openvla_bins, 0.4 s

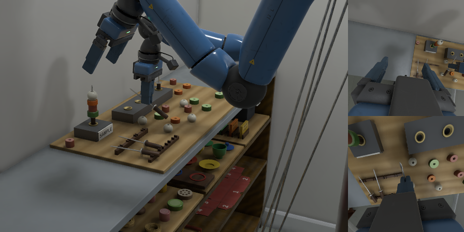R -84 -50 1619, -8 92 38, 43 -31 85, 2. L -176 -132 1280, -47 72 50, 42 -32 85, 94. Base. Camera 651, 2 -93 -36

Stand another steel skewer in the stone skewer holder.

128 95 164 152 111 175 0 128 128 128 128 128 128 255 128 128 128
